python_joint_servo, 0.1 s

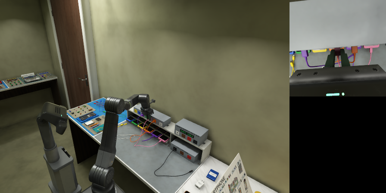R joints -23 35 64 -7 66 26, 656 161 169, 27 0 -96, -1 -100 0, 15. Torso joints 324. Base. Camera -330 -733 1013, 65 63 -43, 70 -72 1
arm.servo_j([-0.407, 0.618, 1.116, -0.118, 1.160, 0.447])
arm.gripper.move(0.015)
torso.move(0.324)
base.move(0.000, 0.000, 0.000)

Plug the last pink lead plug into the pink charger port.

arm.servo_j([-0.401, 0.633, 1.095, -0.125, 1.146, 0.444])
arm.gripper.move(0.000)
